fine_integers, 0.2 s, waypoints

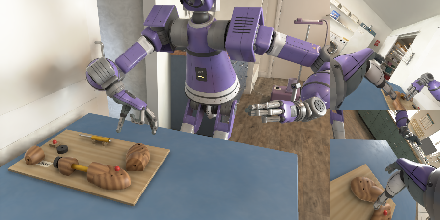R 517 -46 134, 19 9 -98, -42 91 0, 96, tips 15 -12 123, 23 106 124, 6 106 125, -10 40 66. L 411 295 230, 34 -93 -14, -88 -26 -41, 96, tips 15 12 123, 23 -106 124, 6 -106 125, -10 -40 66. Base. Camera 1166 415 559, -80 -43 -41, -47 88 -1
51706,-4563,13360,-6289,28689,718,9600,1504,-1228,12299,2323,10557,12428,592,10633,12533,-957,4036,6583,41091,29536,23048,14005,-15030,16407,9600,1503,1229,12299,2322,-10555,12428,592,-10616,12531,-989,-4038,6614,0,0,0

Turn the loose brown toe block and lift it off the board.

51701,-4664,11260,-6355,28655,573,9075,1504,-128,12599,2323,9757,12728,592,10033,12633,-957,4036,6483,43235,28410,22061,14012,-15066,16400,8438,1503,129,12399,2322,-9255,12528,592,-9516,12531,-964,-4020,6630,-86,-31,0
